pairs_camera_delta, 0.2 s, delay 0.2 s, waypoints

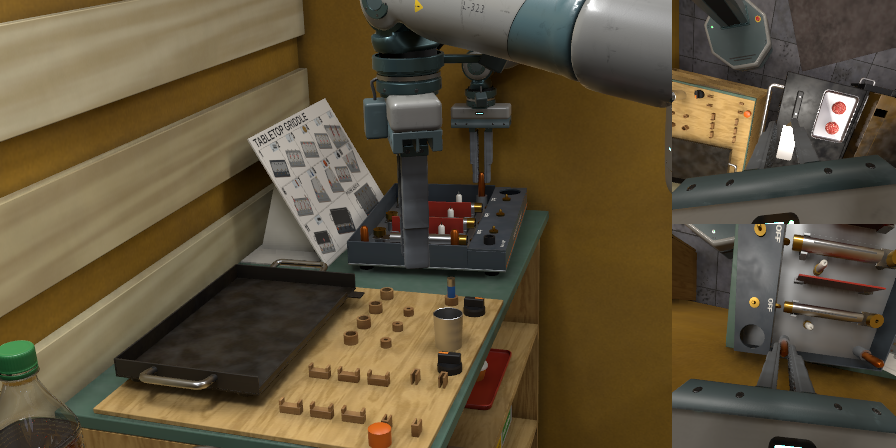R 332 -107 2129, 6 95 31, -96 -3 28, 15. L 81 27 964, 6 95 31, 3 30 -95, 28. Base. Camera 1528, -6 -95 -31

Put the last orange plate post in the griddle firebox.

R: position x=+0 y=+6 z=+2 rotation rx=-0.1 ry=+0.0 rz=-0.2 grip=-15 | L: position x=+0 y=+0 z=+0 rotation rx=+0.3 ry=+0.0 rz=-0.1 | base forward=+0 left=+0 turn_left=+0.0
